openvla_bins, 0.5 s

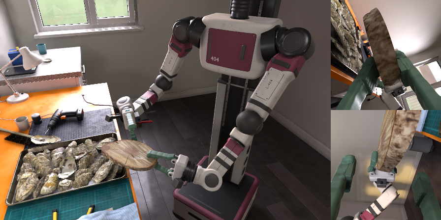R -121 96 885, 29 56 -78, 7 80 60, 79. L -49 164 784, -94 -30 18, 15 -82 -55, 19. Camera 1337, -1 -86 -52

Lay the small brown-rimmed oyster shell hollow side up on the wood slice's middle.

112 119 123 189 99 123 255 128 128 128 128 128 128 2
